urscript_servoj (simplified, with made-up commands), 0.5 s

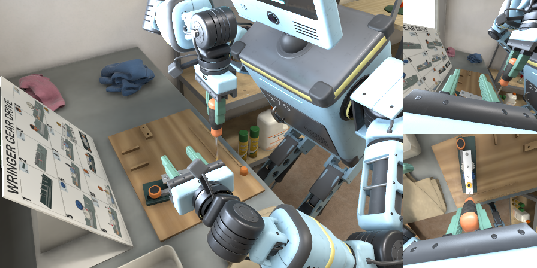R joints 151 9 -82 92 118 -100 -84, 418 25 1029, -1 0 -100, -15 -99 0, 29. L joints 96 37 -39 88 134 -67 -56, 563 96 1026, -9 -99 -7, -100 9 -1, 44. Torso joints 282. Base. Camera 766 516 1466, -41 -66 -64, -83 56 -4
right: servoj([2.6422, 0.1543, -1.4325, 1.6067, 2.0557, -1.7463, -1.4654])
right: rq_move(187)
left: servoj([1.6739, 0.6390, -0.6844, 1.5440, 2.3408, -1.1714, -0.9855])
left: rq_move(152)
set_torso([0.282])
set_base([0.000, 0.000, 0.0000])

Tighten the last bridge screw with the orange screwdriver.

right: servoj([2.7829, 0.1669, -1.6001, 1.6225, 2.1747, -1.6063, -0.4422])
right: rq_move(252)
left: servoj([1.6746, 0.6385, -0.6843, 1.5421, 2.3410, -1.1725, -0.9861])
set_base([0.000, 0.000, 0.0001])
